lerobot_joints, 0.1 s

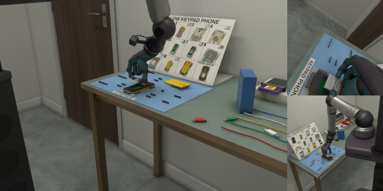R joints 32 81 -4 84 -119 -46 27, 432 -135 32, -8 3 -100, 41 91 -1, 16, tips 17 25 106, 17 67 108, 7 43 70, -10 41 63, -21 39 57. Torso joints 821. Base. Camera -418 -607 366, 82 43 -37, 46 -89 -2
{"j1.pos": 32.3, "j2.pos": 81.1, "j3.pos": -3.7, "j4.pos": 84.2, "j5.pos": -118.7, "j6.pos": -45.9, "j7.pos": 27.0, "grip.pos": 16, "thumb_x.pos": 17.4, "thumb_y.pos": 24.7, "thumb_z.pos": 106.5, "index_x.pos": 17.2, "index_y.pos": 67.3, "index_z.pos": 107.9, "middle_x.pos": 6.5, "middle_y.pos": 43.3, "middle_z.pos": 70.3, "ring_x.pos": -10.0, "ring_y.pos": 40.8, "ring_z.pos": 62.7, "little_x.pos": -21.2, "little_y.pos": 39.5, "little_z.pos": 56.8, "t1.pos": 821.2, "forward.pos": 0.0, "left.pos": 0.0, "turn_left.pos": 0.0}

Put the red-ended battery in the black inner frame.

{"j1.pos": 30.9, "j2.pos": 83.3, "j3.pos": -5.0, "j4.pos": 81.4, "j5.pos": -122.0, "j6.pos": -48.2, "j7.pos": 25.8, "grip.pos": 14, "thumb_x.pos": 17.3, "thumb_y.pos": 25.7, "thumb_z.pos": 105.8, "index_x.pos": 17.3, "index_y.pos": 65.9, "index_z.pos": 107.4, "middle_x.pos": 6.5, "middle_y.pos": 43.3, "middle_z.pos": 70.8, "ring_x.pos": -10.5, "ring_y.pos": 41.2, "ring_z.pos": 63.0, "little_x.pos": -20.6, "little_y.pos": 39.4, "little_z.pos": 57.4, "t1.pos": 821.2, "forward.pos": -0.2, "left.pos": -0.1, "turn_left.pos": 0.0}
